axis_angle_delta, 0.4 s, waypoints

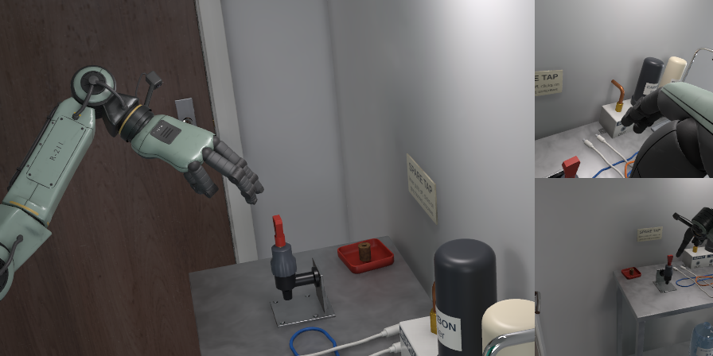R 402 140 274, 40 17 -90, 67 -73 16, 115, tips 19 -11 148, 31 121 150, 8 124 150, -13 48 80. Camera 467 -1144 821, 1 92 -39, 99 -6 -12

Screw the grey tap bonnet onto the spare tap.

position: -0.5 -0.3 0.3; rotation: 0.13 -0.99 0.02 1.3; gripper: 11.5; thumb: 0.0 -0.2 -0.1; index: 0.0 0.4 0.0; middle: 0.0 0.2 0.0; ring: 0.0 0.1 0.0
